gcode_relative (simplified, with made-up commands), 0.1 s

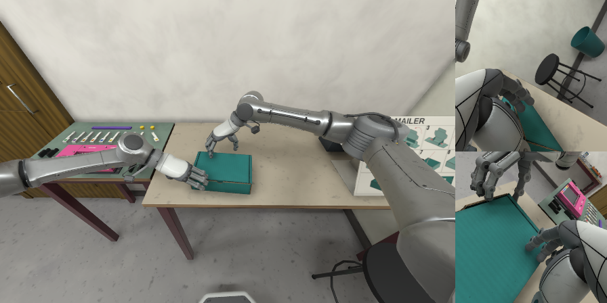R 646 -10 949, 10 -4 -99, -11 99 -5, 87, tips 10 1 134, 34 107 134, 7 102 135, -11 102 131. L 503 111 924, 22 -35 -91, 45 86 -22, 82, tips 11 -1 134, 25 -100 135, 5 -100 135, -14 -96 132. Base. Camera 135 -3 1424, 73 -3 -68, -5 -100 0

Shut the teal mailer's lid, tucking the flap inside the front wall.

T1 G91 G1 X3.1 Y-1.0 Z-3.7 A0.0 B0.0 C0.0 S72.1
T1 M100 (index) -1.4 -1.3 -0.5
T2 G91 G1 X-0.6 Y-0.3 Z0.4 A0.0 B0.0 C0.0 S83.1
T2 M100 (ring) 1.4 -1.3 -0.4
